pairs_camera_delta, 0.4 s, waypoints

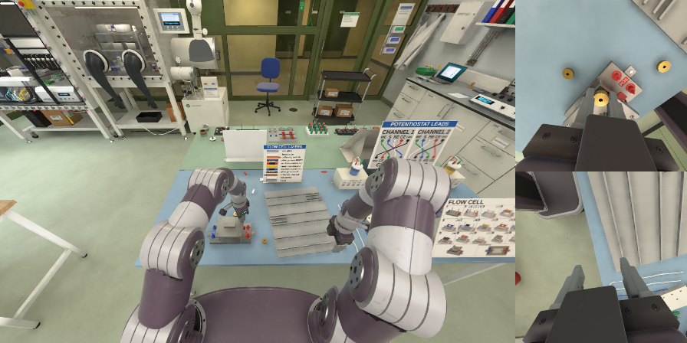R 311 286 706, 0 72 69, -1 -69 72, 64. L -85 231 874, 0 72 69, 51 59 -62, 25. Base. Camera 868, 0 -72 -69

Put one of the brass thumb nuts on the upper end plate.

R: position x=+0 y=+0 z=+0 | L: position x=+0 y=+1 z=+2 rotation rx=+0.5 ry=+39.0 rz=+37.7 grip=-6 | base forward=+0 left=+0 turn_left=+0.0
